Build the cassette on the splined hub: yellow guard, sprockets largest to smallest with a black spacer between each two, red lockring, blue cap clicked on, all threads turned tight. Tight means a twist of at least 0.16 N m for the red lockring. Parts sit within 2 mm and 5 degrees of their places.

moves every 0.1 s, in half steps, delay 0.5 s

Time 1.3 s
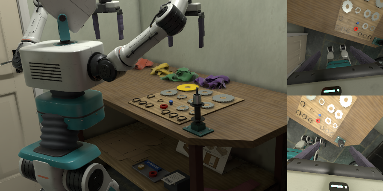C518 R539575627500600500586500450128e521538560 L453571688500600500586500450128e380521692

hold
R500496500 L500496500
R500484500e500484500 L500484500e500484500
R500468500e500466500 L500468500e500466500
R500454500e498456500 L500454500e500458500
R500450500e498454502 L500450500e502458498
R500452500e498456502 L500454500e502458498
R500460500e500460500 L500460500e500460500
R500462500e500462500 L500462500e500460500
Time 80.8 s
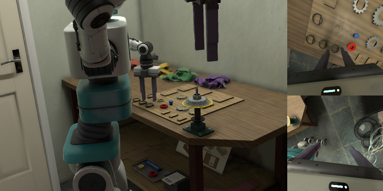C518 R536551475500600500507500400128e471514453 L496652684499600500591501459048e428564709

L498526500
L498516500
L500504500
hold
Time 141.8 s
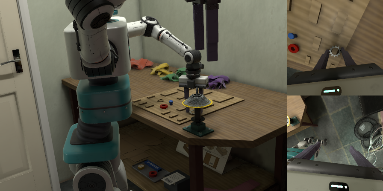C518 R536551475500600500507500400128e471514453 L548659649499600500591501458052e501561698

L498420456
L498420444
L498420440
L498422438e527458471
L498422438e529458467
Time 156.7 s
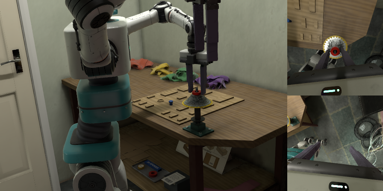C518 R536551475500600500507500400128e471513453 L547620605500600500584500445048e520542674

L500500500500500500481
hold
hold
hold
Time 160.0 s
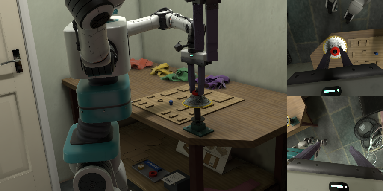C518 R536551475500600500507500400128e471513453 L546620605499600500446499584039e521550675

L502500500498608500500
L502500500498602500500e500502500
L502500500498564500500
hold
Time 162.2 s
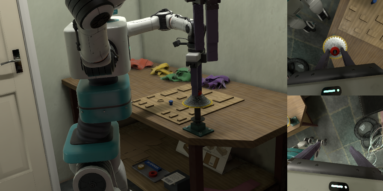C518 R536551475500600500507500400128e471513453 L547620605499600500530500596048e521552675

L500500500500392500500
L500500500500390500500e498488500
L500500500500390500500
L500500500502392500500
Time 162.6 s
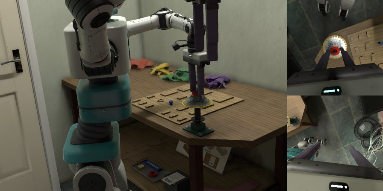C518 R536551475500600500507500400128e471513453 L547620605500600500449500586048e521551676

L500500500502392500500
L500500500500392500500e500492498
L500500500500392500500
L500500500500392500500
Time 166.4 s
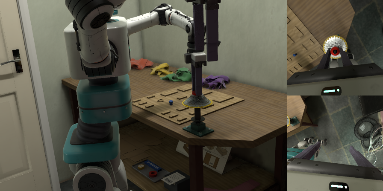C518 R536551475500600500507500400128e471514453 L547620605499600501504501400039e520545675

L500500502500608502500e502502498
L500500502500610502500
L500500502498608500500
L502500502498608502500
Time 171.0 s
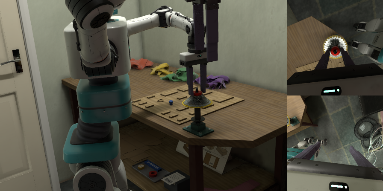C518 R536551475500600500507500400128e471513453 L547621605499600500413500450047e521548675

L500500500502390500500e498486500
L500500500502392500500
L500500500500392500500
L500500498500392498500
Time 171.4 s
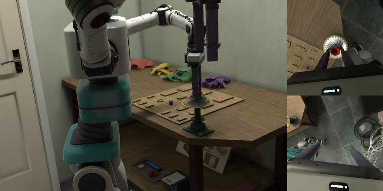C518 R536551475500600500507500400128e471513453 L547620605499600501479500402047e521546675

L500500500502392498500e498486498
L500500500500392500500
L500500500500398500500
L500500500500438500500
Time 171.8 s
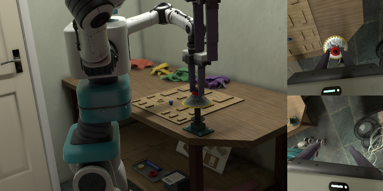C518 R536551475500600500507500400128e471513453 L547621605499600501558501419047e520544674

L500500500500480500500
hold
L500500500500500500482
hold
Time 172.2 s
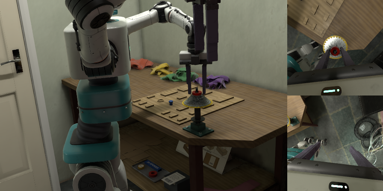C518 R536551475500600500507500400128e471514453 L547621605499600500599501488047e520542674

hold
hold
hold
hold
L500500500500508500500e500492498
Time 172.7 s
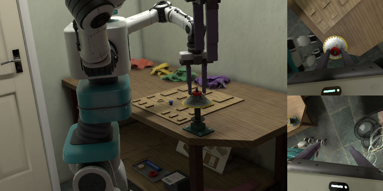C518 R536551475500600500507500400128e471513453 L547621605499600500600501507047e520542674

L500500500500546500500e500498500
L500500500500588500500
L500500500498606500500
L500500500498608500500e500508502
L500500500500608500500
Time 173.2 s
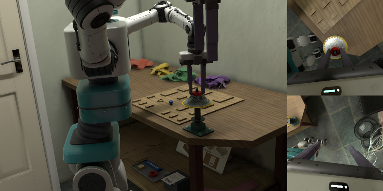C518 R536551475500600500507500400128e471513453 L546621605499600500600501506039e520542674

L500500500500610500500
L500500500498610500500e500508502
L500500500498608502500
L500500502500608500500
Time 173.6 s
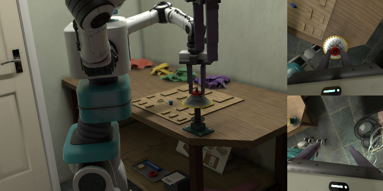C518 R536551475500600500507500400128e471513453 L547621605500600500588500452039e520543675

L500500502500608500500
L500500502498608500500e500504500
L500500502498608500500
L500500502500610500500
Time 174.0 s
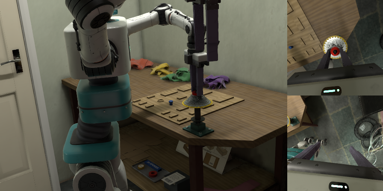C518 R536551475500600500507500400128e471513453 L547621605500600500523500403039e520545675

L500500502500610502500
L500500502500608502500e502504498
L500500502500608500500
L500500502500608500500
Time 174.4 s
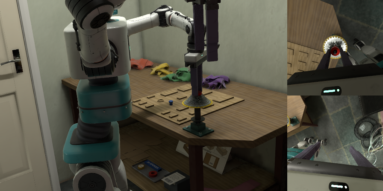C518 R536551475500600500507500400128e471513453 L547621605500600500444500417039e521547675

L502500502500608502500e500506502
L502500502500610502500
L502500502500610500500e500502500
L502500502500608500500
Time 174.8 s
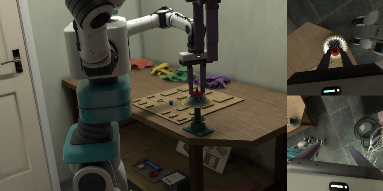C518 R536551475500600500507500400128e471513453 L547621605500600501401500486039e521549675

L502500502500608500500
L502500502498608500500e500504500
L502500502498608500500
L502500502498608500500
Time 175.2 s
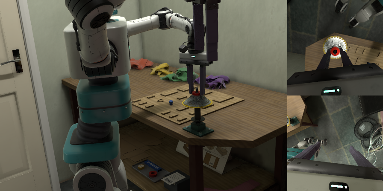C518 R536551475500600500507500400128e471513453 L546621605499600500417499556039e521551675

L502500500498610500500e500504500
L502500500498610500500
L502500500498600500500
L502500500498562500500
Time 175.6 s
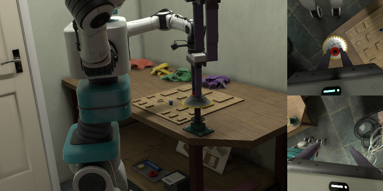C518 R536551475500600500507500400128e471513453 L546621605499600501496499600039e521552675

hold
hold
hold
L502500500500500502510
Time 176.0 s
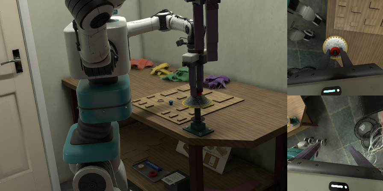C518 R536551475500600500507500400128e471513453 L546621605500600501572500570039e521553675

L502500500500500502509
hold
hold
hold
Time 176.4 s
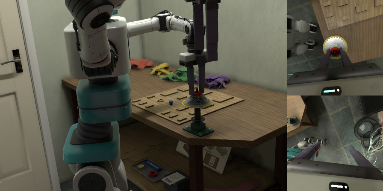C518 R536551475500600500507500400128e471513453 L546621605500600501588500547039e521553675

hold
L498500500500474500500e498492502
L498500500500430498500
L500500500500402498500
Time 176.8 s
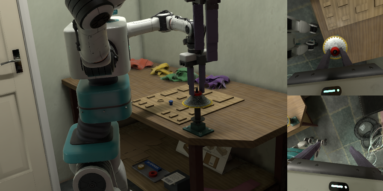C518 R536551475500600500507500400128e471513453 L547621605500600501588500547049e521553675

L500500500500394500500e502494496
L500500500500392500500
L500500500502392500500
L500500500502392500500e502492496
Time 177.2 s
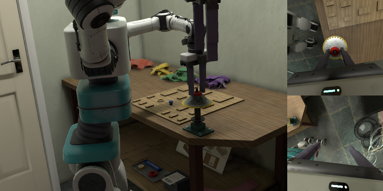C518 R536551475500600500507500400128e471514453 L547621605499600501584500554048e521553675

L500500498500394500500
L502500500500394498500
L500500500502392500500e498492502
L500500500502392500500
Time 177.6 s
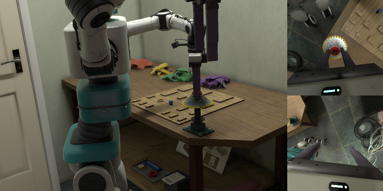C518 R536551475500600500507500400128e471513453 L547621605500600500511500599048e521552675

L500500500500392500500
L500498500500392500500e498492502
L500500500502392500500
L500500500502392500500
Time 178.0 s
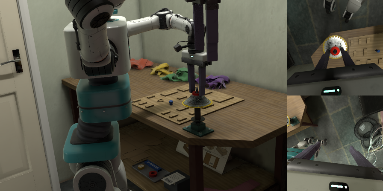C518 R536551475500600500507500400128e471513453 L547621605500600500434499575048e521551675

L500500500500392500500e498490500
L500500500500394500500
L500500500500394500500
L498500500502392500500
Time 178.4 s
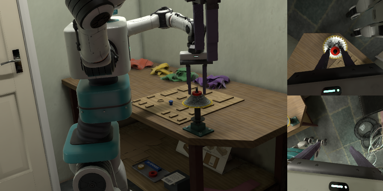C518 R536551475500600500507500400128e471513453 L547620605499600500400499502048e521549675

L500500502502392500500e500490498
L500500500500392500500
L500500500500392500500
L500500500500392500500e498486498
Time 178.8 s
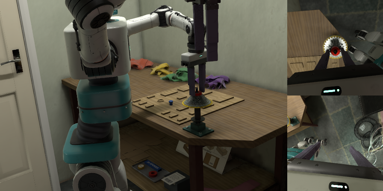C518 R536551475500600500507500400128e471514453 L547621605499600500430500428048e521547675

L500500500500392498500
L500500500502392500500
L500500500500394500500
L500500498500394500500
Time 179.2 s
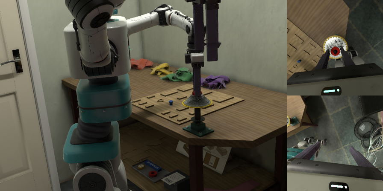C518 R536551475500600500507500400128e471513453 L547621605499600500506500400048e521546675

L500500500500392500500e498486498
L500500500502416500500
L500500500500462500500
L500500500500492500500
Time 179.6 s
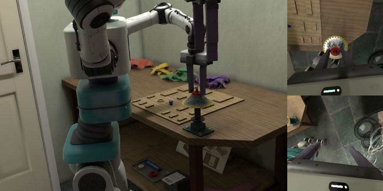C518 R536551475500600500507500400128e471513453 L547621605499600501578501437048e520544674

hold
L500498498500500500481
hold
L500500500
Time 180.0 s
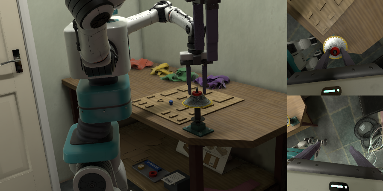C518 R536551475500600500507500400128e471513453 L547621605499600501600501500048e520542674

hold
hold
hold
L500502502500526500500
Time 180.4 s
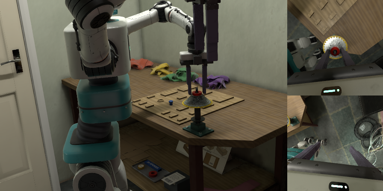C518 R536551475500600500507500400128e471513453 L547621605499600500600501501048e520542674

L500502502500570500500
L500502502500598500500
L500502502498606500500e500506502
L500502502498608500500
L500502502500608500500
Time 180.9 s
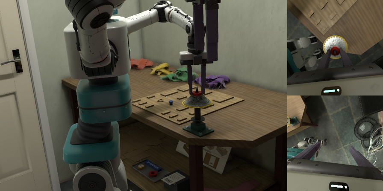C518 R536551475500600500507500400128e471513453 L546621605499600500600501498039e520542674

L500502502500608500500
L500502502498608500500e498506504
L500502502498608500500
L500500502500608500500
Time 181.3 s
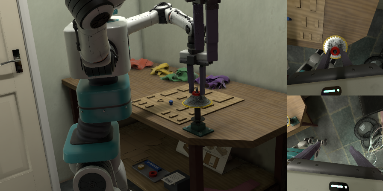C518 R536551475500600500507500400128e471513453 L546621605499600500573501432039e520544674

L502500502500608500500
L502500502500608500500e500506502
L502500502500608500500
L502500502500608500500
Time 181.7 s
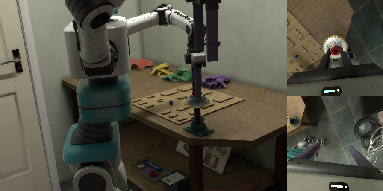C518 R536551475500600500507500400128e471513453 L546621605499600500509500400039e520546675

L502500502498608502500e500502500
L502500502498608502500
L502500502500608500500
L502500502500608500500
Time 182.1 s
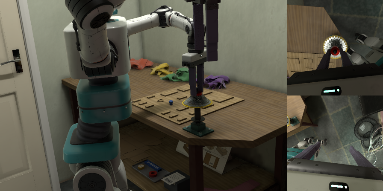C518 R536551475500600500507500400128e471513453 L546621605500600501425500433038e521548675

L502500502500608500500e500500500
L502500502500608500500
L502500500500608500500
L500500500498608500500
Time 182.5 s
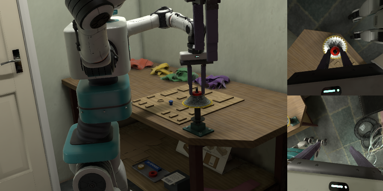C518 R536551475500600500507500400128e471514453 L546621605499600500401499510038e521549675

L500500500498608500500e498504504
L500500500498608500500
L500500500498610500500
L498500500500610500500e500502500
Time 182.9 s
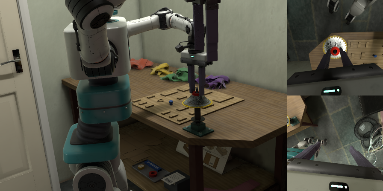C518 R536551475500600500507500400128e471514453 L547621605499600501441499580038e521550675

L500500502500586500500
L500500502502542500500
hold
L500500502500502500500
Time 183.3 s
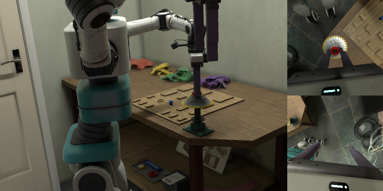C518 R536551475500600500507500400128e471513453 L547621605500600500518500598039e521552675

hold
hold
L500500502500518500500
L500500502500532500500
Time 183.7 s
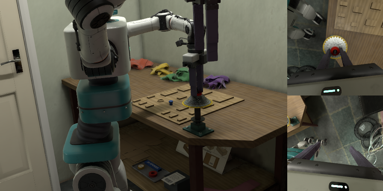C518 R536551475500600500507500400128e471514453 L547621605500600500562500578039e521553675

L500500502500522500500
hold
hold
L500500500502504500510
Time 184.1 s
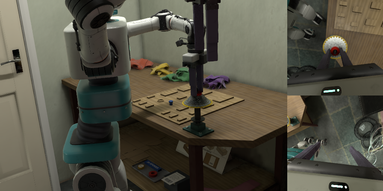C518 R536551475500600500507500400128e471513453 L547621605500600500564500577038e521553676

hold
hold
L500500502500502500500
hold
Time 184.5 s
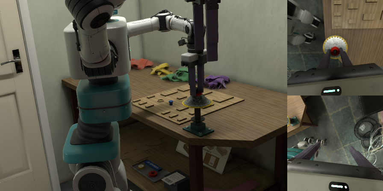C518 R536551475500600500507500400128e471513453 L546621605500600500573500568038e521553676

hold
L500496498
L500470498
L500446504e496468500
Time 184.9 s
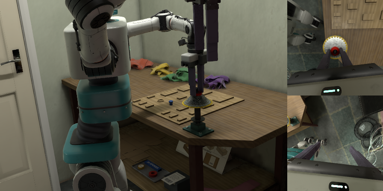C518 R536551475500600500507500400128e471513453 L546621605500600500573500568041e521553675

L494450521500496500500
L488468539500488500500
L482490562500480500500
L476510581500474500483
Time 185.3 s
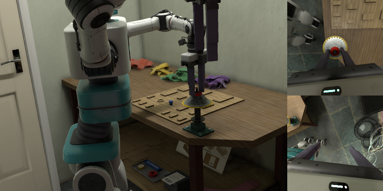C518 R536551475500600500507500400128e471513453 L546620605500600501574500567048e521553675

L473532587500470502500
L473548589500468502500e432520567
L471554591502468500500
L473554591502468500500
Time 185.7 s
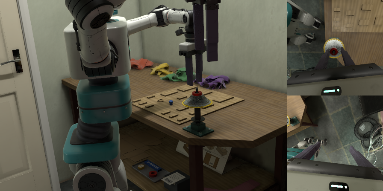C518 R536551475500600500507500400128e471514453 L545611611500600500570500572048e518548679

L473554589500468500500
L471556589500468500500
L471556591502466500500
L473554591502466500500
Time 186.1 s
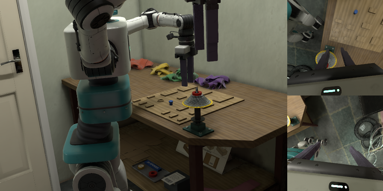C518 R536551475500600500507500400128e471514453 L539618631500600500551500586041e505552695

L473554591502468500500
L473554589502468500500
L475554587500468500500
L474550583500470500500
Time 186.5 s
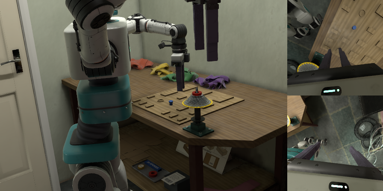C518 R536551475500600500507500400128e471514453 L533631651500600500528500596031e486558707

L479540568502476500500
L485528548502482500500
L492514525
L499504508
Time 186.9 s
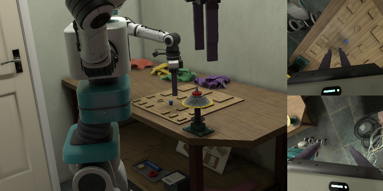C518 R536551475500600500507500400128e471514453 L527643671500600500503500600031e468561712

hold
hold
L500516500
L500530500
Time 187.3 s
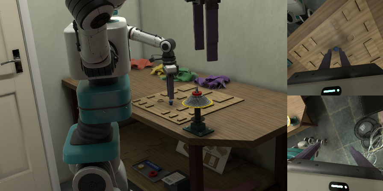C518 R536551475500600500507500400128e471514453 L523651685499600500486499599031e458561714

L500532500
L500526500
L500516498
hold
hold
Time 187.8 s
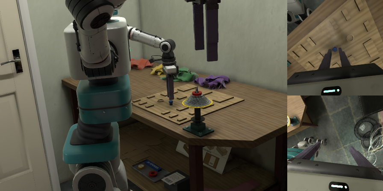C518 R536551475500600500507500400128e471514453 L523652685500600501486499599031e458561714

L500498500500500500480
hold
hold
hold
